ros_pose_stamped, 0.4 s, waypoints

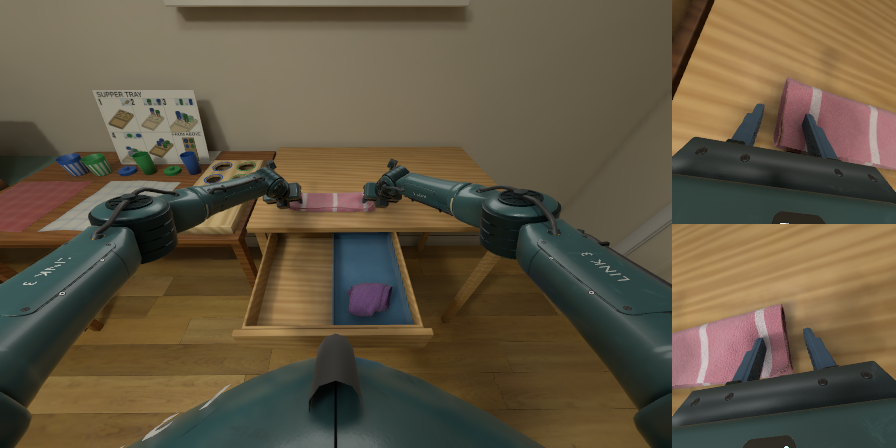R 744 -132 119, 61 13 -78, 4 -99 -13, 53. L 740 156 120, 63 -8 -77, 2 -99 12, 54. Base. Head 0 43. Camera 111 0 596, 73 0 -68, 0 -100 0
right_pose: {position: {x: 0.7443, y: -0.1318, z: 0.1185}, orientation: {x: -0.943, y: 0.001, z: -0.325, w: 0.067}}
right_gripper: {position: 0.0529}
left_pose: {position: {x: 0.7399, y: 0.1559, z: 0.1200}, orientation: {x: 0.941, y: 0.030, z: 0.332, w: 0.055}}
left_gripper: {position: 0.0544}
base: {forward: 0.0000, left: 0.0000, turn_left: 0.000}
head: {pan: -0.001, tilt: 0.751}

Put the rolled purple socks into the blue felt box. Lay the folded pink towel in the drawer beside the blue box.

right_pose: {position: {x: 0.7444, y: -0.1269, z: 0.1126}, orientation: {x: -0.943, y: 0.001, z: -0.325, w: 0.067}}
right_gripper: {position: 0.0339}
left_pose: {position: {x: 0.7405, y: 0.1510, z: 0.1183}, orientation: {x: 0.942, y: 0.029, z: 0.332, w: 0.051}}
left_gripper: {position: 0.0334}
base: {forward: 0.0001, left: 0.0000, turn_left: 0.000}
head: {pan: -0.001, tilt: 0.750}
